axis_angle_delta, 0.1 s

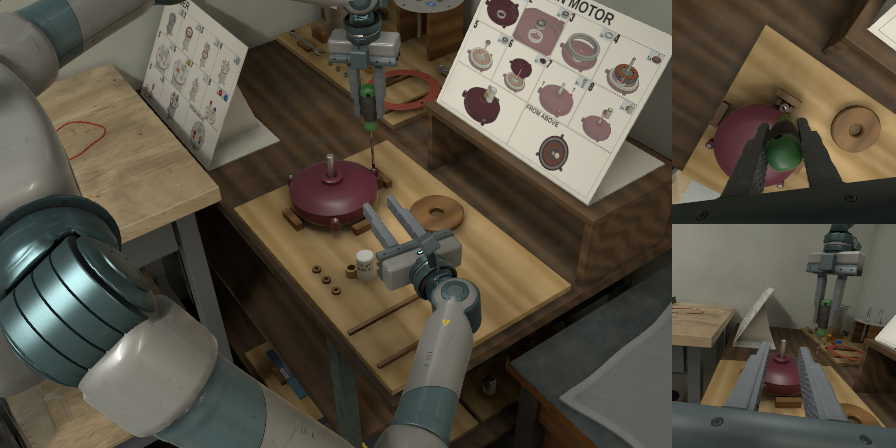R 600 62 201, 16 99 0, 99 -16 -1, 34. L 753 316 208, 4 2 -100, 66 -75 1, 33. Base. Camera 50 -782 1055, 36 66 -66, 84 -54 -8

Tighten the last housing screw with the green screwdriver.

right position: 0.0 0.0 0.0
left position: 0.0 0.0 -0.3; rotation: 0.00 0.00 -1.00 37.5; gripper: 0.0
base: 0.0 0.0 0.0
